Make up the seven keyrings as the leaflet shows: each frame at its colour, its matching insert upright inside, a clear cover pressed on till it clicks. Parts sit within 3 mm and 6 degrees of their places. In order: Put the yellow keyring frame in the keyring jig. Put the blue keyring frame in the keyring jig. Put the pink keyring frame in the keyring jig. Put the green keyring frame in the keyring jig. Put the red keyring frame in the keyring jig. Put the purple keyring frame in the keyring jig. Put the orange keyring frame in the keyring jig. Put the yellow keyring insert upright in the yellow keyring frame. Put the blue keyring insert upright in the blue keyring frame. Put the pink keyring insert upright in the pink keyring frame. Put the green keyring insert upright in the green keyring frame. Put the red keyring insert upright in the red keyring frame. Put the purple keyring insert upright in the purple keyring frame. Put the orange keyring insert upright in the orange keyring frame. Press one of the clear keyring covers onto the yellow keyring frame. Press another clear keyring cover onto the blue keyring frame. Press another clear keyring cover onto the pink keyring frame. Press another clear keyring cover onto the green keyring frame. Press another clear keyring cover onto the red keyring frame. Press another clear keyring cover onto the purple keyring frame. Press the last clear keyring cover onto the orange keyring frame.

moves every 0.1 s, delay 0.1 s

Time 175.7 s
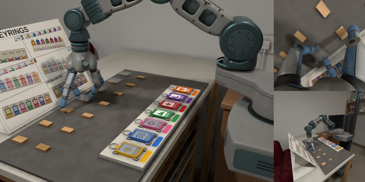C523 R456600477500600500411500545038t500472657i612500648m500529656r387500647e521509461

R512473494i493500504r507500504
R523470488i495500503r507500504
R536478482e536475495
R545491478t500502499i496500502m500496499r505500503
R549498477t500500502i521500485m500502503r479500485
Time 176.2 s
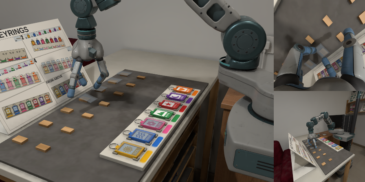C523 R465589473500600501411499545030t500475656i604500653m500524654r397500653e532499459

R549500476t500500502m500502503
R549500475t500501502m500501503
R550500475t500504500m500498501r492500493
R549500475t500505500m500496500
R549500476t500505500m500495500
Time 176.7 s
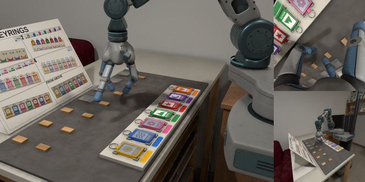C523 R491588460499600501411499545029t500477657i623500639m500525657r377500639e554487455

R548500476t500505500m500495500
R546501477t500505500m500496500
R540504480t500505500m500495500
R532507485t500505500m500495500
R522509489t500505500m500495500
